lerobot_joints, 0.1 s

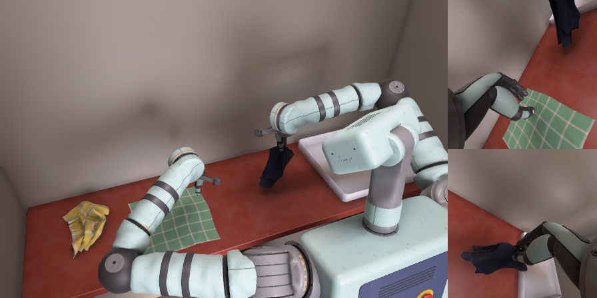R joints 123 37 -88 98 122 -120 151, 515 -25 217, -3 -7 -100, 88 -47 1, 2, tips 12 28 105, 19 42 105, 3 43 105. L joints 49 81 -23 124 101 -84 53, 485 260 162, 0 0 -100, -91 42 0, 24, tips 13 -21 104, 18 -58 105, 4 -57 105. Torso joints 192. Base. Camera -272 462 947, 73 -27 -63, -36 -93 -1
{"right_j1.pos": 123.2, "right_j2.pos": 37.1, "right_j3.pos": -88.2, "right_j4.pos": 97.8, "right_j5.pos": 122.0, "right_j6.pos": -120.1, "right_j7.pos": 151.3, "right_grip.pos": 2, "right_thumb_x.pos": 11.9, "right_thumb_y.pos": 28.2, "right_thumb_z.pos": 105.2, "right_index_x.pos": 18.7, "right_index_y.pos": 42.0, "right_index_z.pos": 105.5, "right_middle_x.pos": 2.5, "right_middle_y.pos": 43.4, "right_middle_z.pos": 105.4, "left_j1.pos": 49.4, "left_j2.pos": 81.5, "left_j3.pos": -22.7, "left_j4.pos": 123.5, "left_j5.pos": 101.1, "left_j6.pos": -83.5, "left_j7.pos": 52.6, "left_grip.pos": 30, "left_thumb_x.pos": 12.5, "left_thumb_y.pos": -20.7, "left_thumb_z.pos": 104.5, "left_index_x.pos": 17.9, "left_index_y.pos": -57.8, "left_index_z.pos": 105.5, "left_middle_x.pos": 3.8, "left_middle_y.pos": -57.3, "left_middle_z.pos": 105.1, "t1.pos": 192.2, "forward.pos": 0.0, "left.pos": 0.0, "turn_left.pos": 0.0}

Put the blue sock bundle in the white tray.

{"right_j1.pos": 122.3, "right_j2.pos": 45.2, "right_j3.pos": -88.6, "right_j4.pos": 105.2, "right_j5.pos": 122.7, "right_j6.pos": -121.6, "right_j7.pos": 148.9, "right_grip.pos": 0, "right_thumb_x.pos": 14.2, "right_thumb_y.pos": 49.3, "right_thumb_z.pos": 97.2, "right_index_x.pos": 16.1, "right_index_y.pos": 28.8, "right_index_z.pos": 99.4, "right_middle_x.pos": 3.5, "right_middle_y.pos": 37.3, "right_middle_z.pos": 102.3, "left_j1.pos": 49.4, "left_j2.pos": 81.5, "left_j3.pos": -22.7, "left_j4.pos": 123.5, "left_j5.pos": 101.1, "left_j6.pos": -83.5, "left_j7.pos": 52.5, "left_grip.pos": 30, "left_thumb_x.pos": 12.6, "left_thumb_y.pos": -20.6, "left_thumb_z.pos": 104.5, "left_index_x.pos": 17.9, "left_index_y.pos": -57.8, "left_index_z.pos": 105.5, "left_middle_x.pos": 3.7, "left_middle_y.pos": -57.5, "left_middle_z.pos": 105.9, "t1.pos": 192.2, "forward.pos": 0.0, "left.pos": 0.1, "turn_left.pos": 0.0}
